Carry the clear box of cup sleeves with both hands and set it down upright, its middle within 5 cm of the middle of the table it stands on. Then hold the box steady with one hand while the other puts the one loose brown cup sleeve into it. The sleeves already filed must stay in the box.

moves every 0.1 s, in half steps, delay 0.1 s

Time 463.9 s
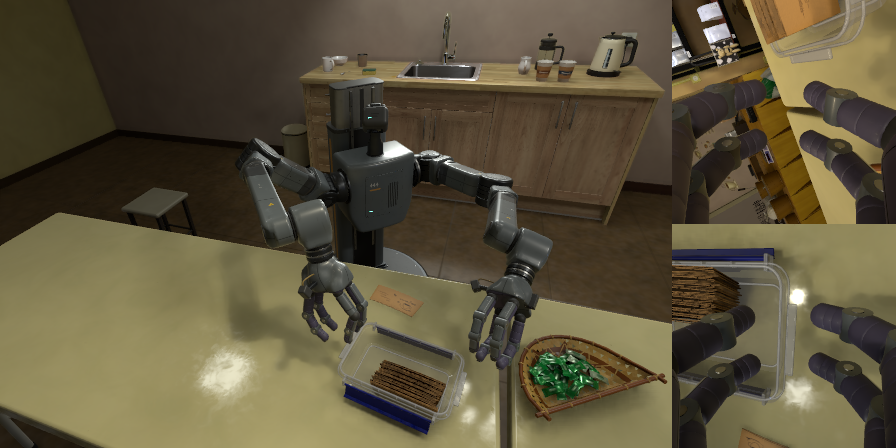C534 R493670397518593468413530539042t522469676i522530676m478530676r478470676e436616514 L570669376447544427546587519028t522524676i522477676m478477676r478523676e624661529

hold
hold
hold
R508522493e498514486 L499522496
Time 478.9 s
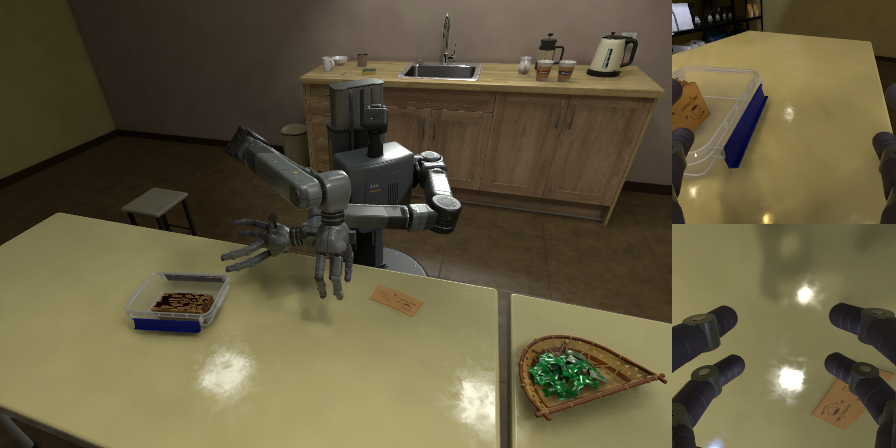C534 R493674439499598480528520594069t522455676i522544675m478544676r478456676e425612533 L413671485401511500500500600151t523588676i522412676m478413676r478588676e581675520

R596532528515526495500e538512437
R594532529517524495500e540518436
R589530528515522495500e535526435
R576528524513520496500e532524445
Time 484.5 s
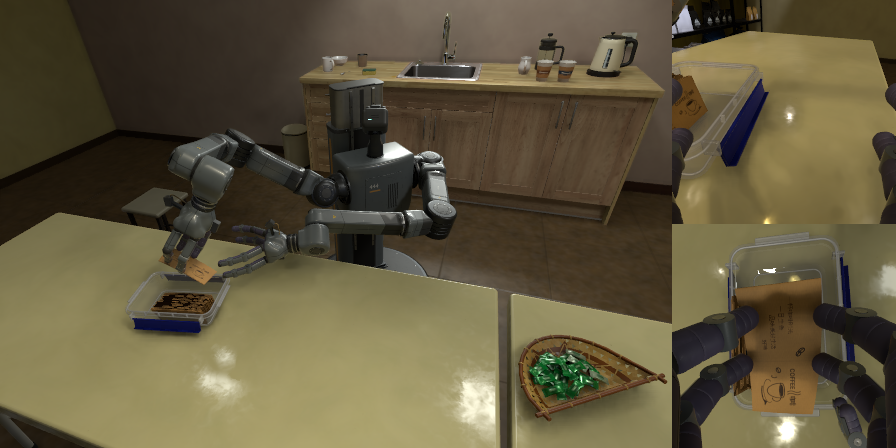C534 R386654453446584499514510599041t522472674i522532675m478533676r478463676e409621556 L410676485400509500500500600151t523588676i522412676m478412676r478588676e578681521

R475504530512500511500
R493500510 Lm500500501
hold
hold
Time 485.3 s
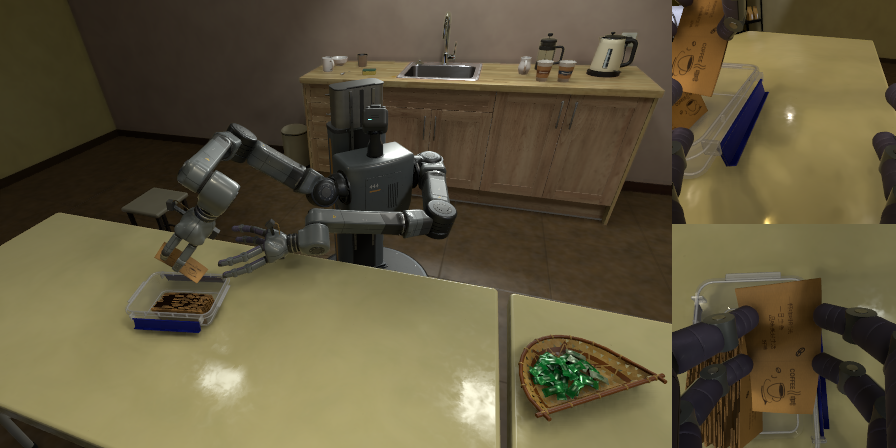C534 R380660460433574508513501599040t522472674i522532675m478533676r478463676e410618559 L410676484400509500500500600151t523588676i522412676m478413676r478588676e578681521

R506548498503500516500
R504538499502498514500
R504528499501498510500
R504520499502500506500i500495499
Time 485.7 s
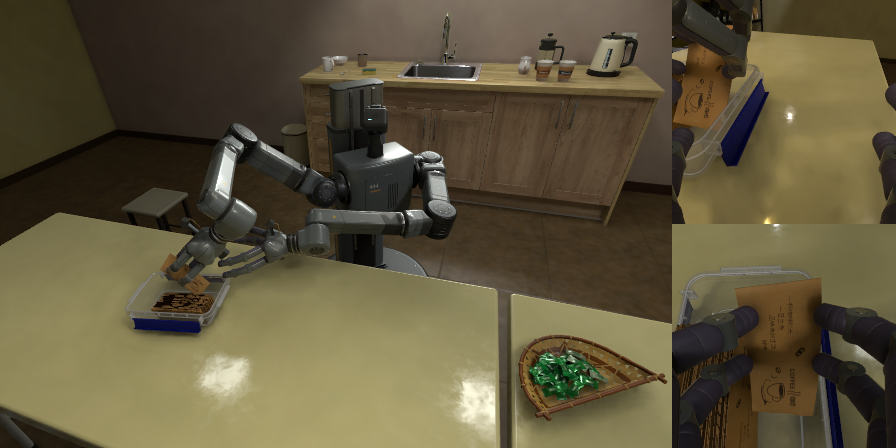C534 R381671459424564509513501599040t522472674i522532675m478533676r478463677e411618557 L410676484400509500500500600151t523588676i522412676m478413676r478588676e578681521

R502512499501500504500t500497500i500498499m500498499r500508498
Rt500492501i500504500m500503500r500502499
Rt500490501i500507500m500506500r500499499
Ri500507501m500506501r500498500 Lm500499499
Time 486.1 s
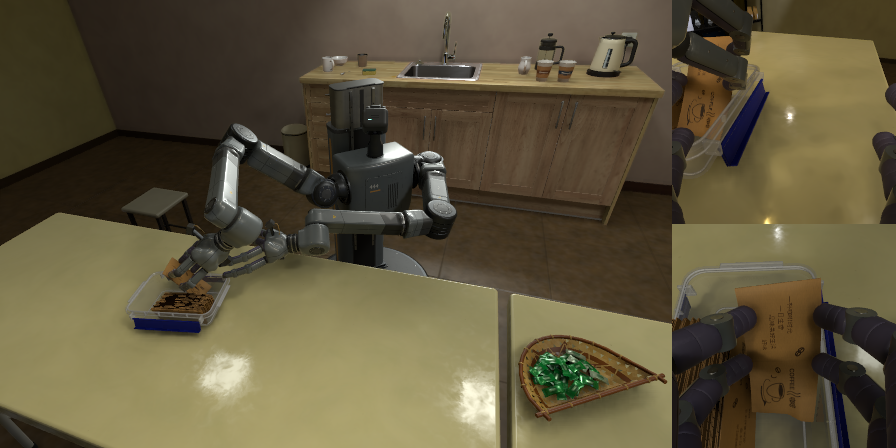C534 R381674459421561509513501599044t522469675i522532675m478533675r478463676e411617555 L410676484400509500500500600151t523588676i522412676m478413676r478588676e578681521

Rt500496501r500497500
hold
Rm500501500
hold
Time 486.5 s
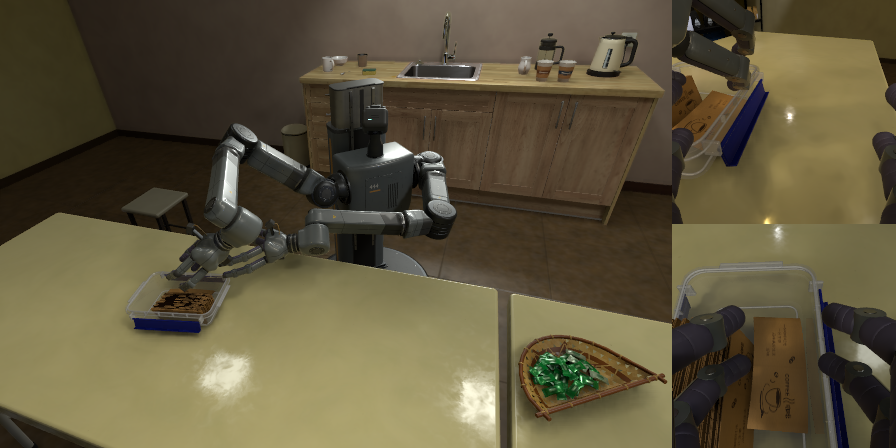C534 R381674459422561509512501599059t522461676i522539676m478539676r478461676e411617555 L410676485400509500500500600151t523588676i522412676m478412675r478588676e578681521

hold
R504486501 L502498499
R507472502 L502494499
R507456504499500498500 L502490501m500500501
R504446507498500492500t500496500i500504500m500504500r500496500 L502486501
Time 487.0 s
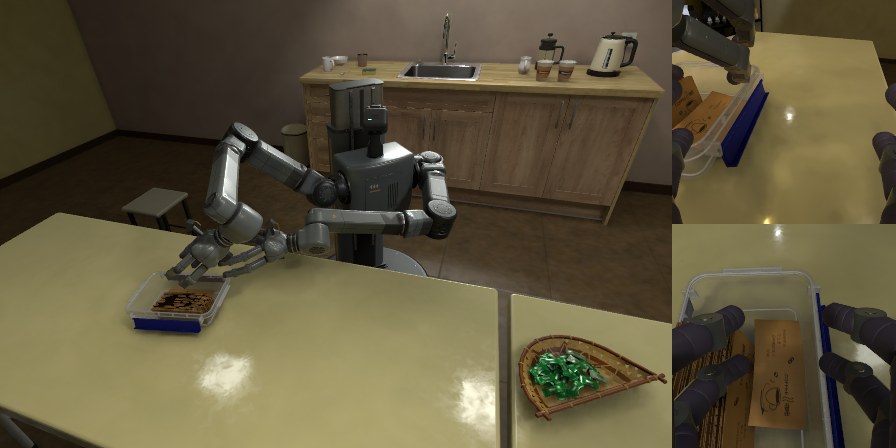C534 R382670459422562509512501599059t522461676i522539676m478539676r478461676e412617556 L410676484400509500500500600151t523588676i522412676m478412675r478588676e578681521

R492442515493498483500t500488500i500512500m500512500r500488500 L505482503
R479442521489496476500t500488500i500512500m500512500r500488500 L512480505
R469446524488496472500 L522482510
R467452524487496470500t500497500 L535486513e539482497
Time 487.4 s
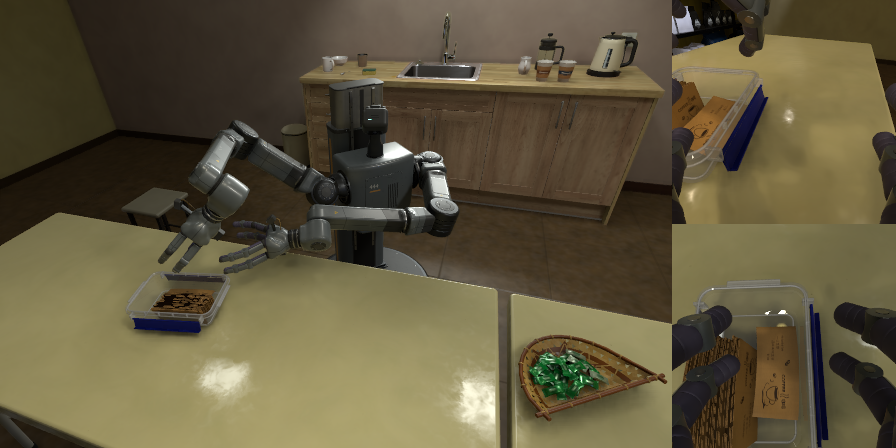C534 R380658463431572504511505599080t522450676i522550676m478550676r478450676e411617563 L412672485400509500500500600151t523588676i522412676m478412676r478588676e579678521

R467458522487496470500 L551488516e556480498
R467460522488496472500i500501500 L563488521e569480501
R468462520490496474500e480530518 L565486523e570478504
R472468519491496476500 L563486521e567484507
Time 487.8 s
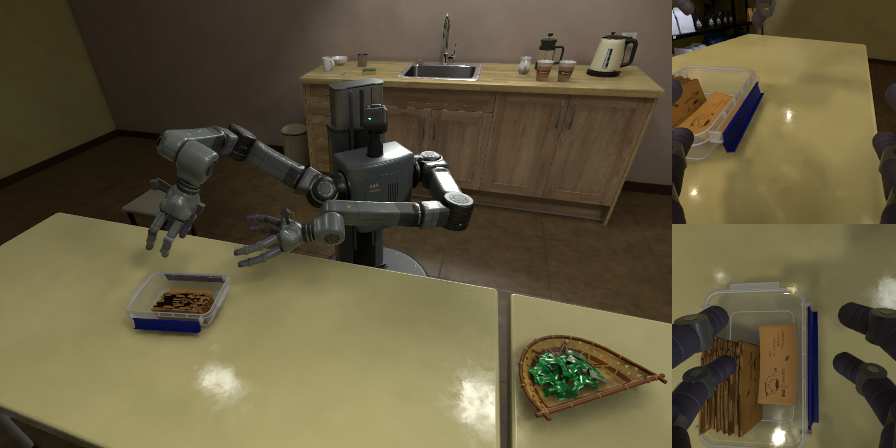C534 R373649467449586494509512599084t522448676i522551676m478551676r478449676e406623572 L424669489400509500500500600151t523588676i522412676m478412676r478588676e592673520

R477476515492498481500 L551490518500502500500e552492508
R481480514494498485500 L542490517e540496507
R486484508495498489500 L533492513e536500508
R489486505497498490500 L526492509e522500504
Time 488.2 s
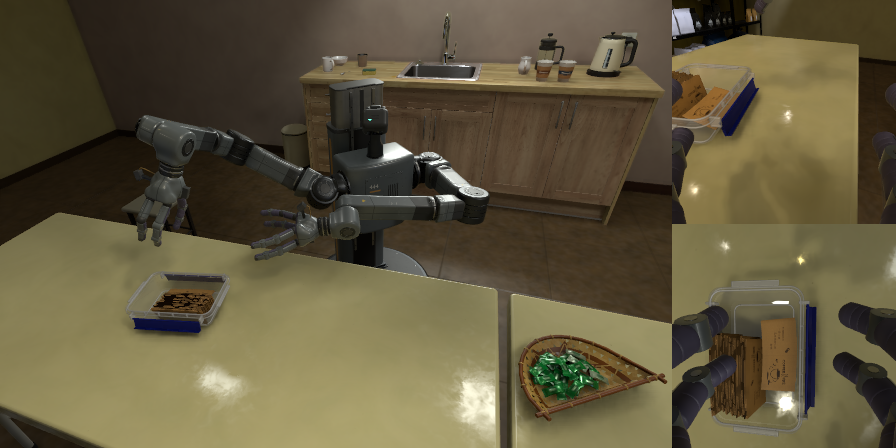C534 R369644470462592488509517598084t522448676i522552676m478551676r478449676e404628574 L435667493400509500500500600151t523588676i522412676m478412676r478588676e604669522

R495492504 L514498506e513504502
Le504506501
hold
hold
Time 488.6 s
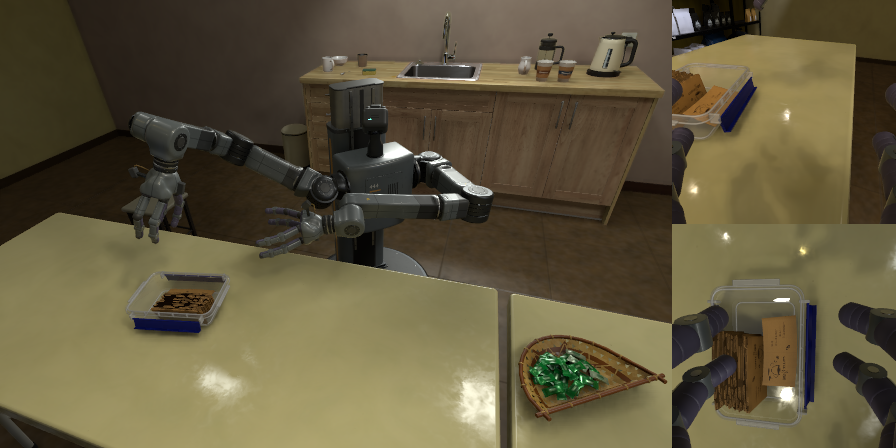C534 R367643471465593487509517598084t522448676i522552676m478551676r478449676e403628574 L438667494400509500500500600151t523588676i522412676m478412676r478588676e608668523

hold
hold
hold
hold
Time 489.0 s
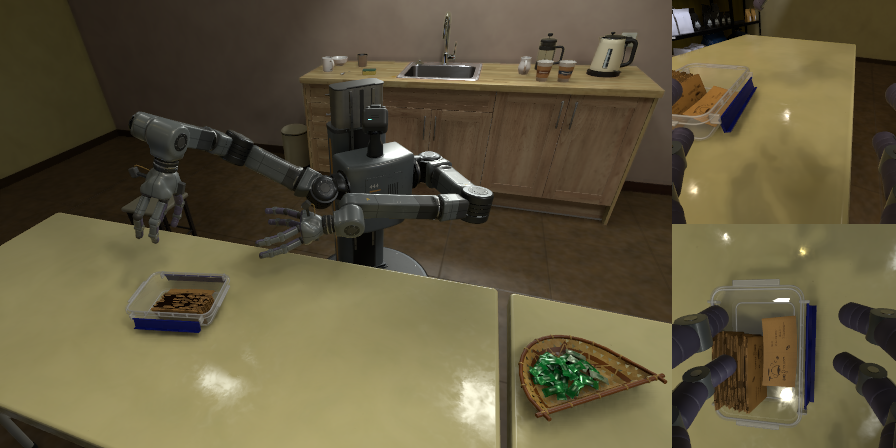C534 R368643471465593487509517598084t522448676i522552676m478551676r478449676e403628574 L438667494400509500500500600151t523588676i522412676m478412676r478588676e608668523

hold
hold
hold
hold
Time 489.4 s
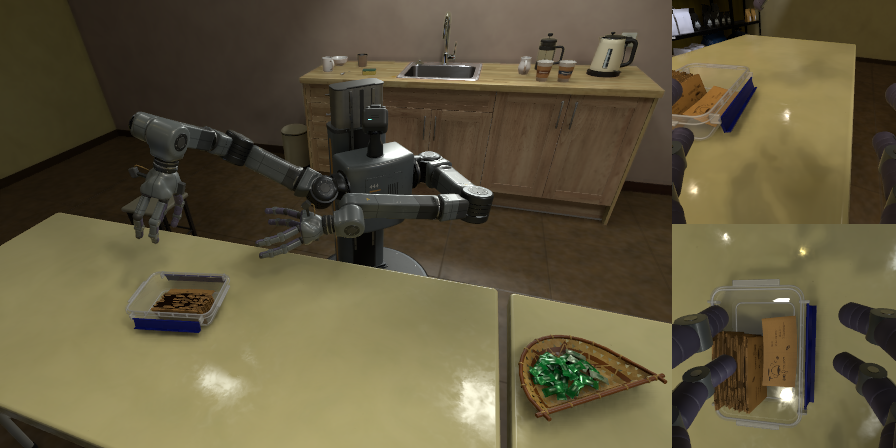C534 R368643471465593487509517598084t522448676i522552676m478551676r478449676e403628574 L437667494400509500500500600151t523588676i522412676m478412676r478588676e608669523

done
